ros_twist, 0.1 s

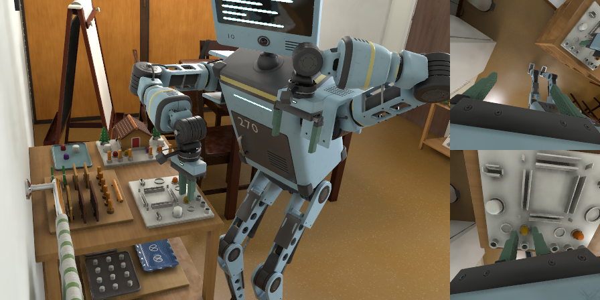R 446 37 42, 0 0 -100, -3 -100 0, 29. L 316 295 289, 0 0 -100, 0 -100 0, 110. Base. Camera 1170 905 740, -64 -64 -43, -73 68 8

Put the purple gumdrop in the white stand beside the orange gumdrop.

right_twist: {linear: {x: 0.045, y: -0.119, z: 0.081}, angular: {x: 0.00, y: 0.00, z: 0.00}}
right_gripper: {position: 0.029}
left_twist: {linear: {x: 0.000, y: 0.000, z: 0.000}, angular: {x: 0.00, y: 0.00, z: 0.00}}
left_gripper: {position: 0.110}
cmd_vel: {linear: {x: 0.000, y: 0.000}, angular: {z: 0.00}}
